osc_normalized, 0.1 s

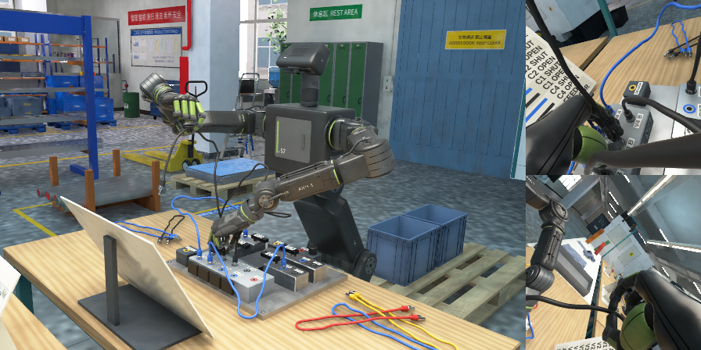R 576 76 430, 18 55 -82, -12 84 54, 0, tips 18 35 107, 22 52 109, 6 45 63, -10 43 56, -22 42 51. L 491 112 92, -11 -21 -97, -71 70 -6, 5, tips 16 -37 124, 24 -56 125, 7 -59 126, -10 -41 59, -21 -40 53. Base. Camera 1316 1103 612, -68 -70 -23, -72 69 3

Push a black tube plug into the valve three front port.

[0.000, 0.000, 0.000, 0.000, 0.000, 0.000, 1.00, 0.000, 0.000, 0.000, 0.000, 0.000, 0.000, 0.000, 0.000, 0.000, 0.000, 0.000, 0.000, 0.000, 0.000, 0.000, -0.004, 0.002, -0.005, 0.000, 0.000, 0.000, 1.00, 0.000, 0.000, 0.000, 0.000, 0.000, 0.000, 0.000, 0.000, 0.000, 0.000, 0.000, 0.000, 0.000, 0.000, 0.000, 0.000, 0.000, 0.000]
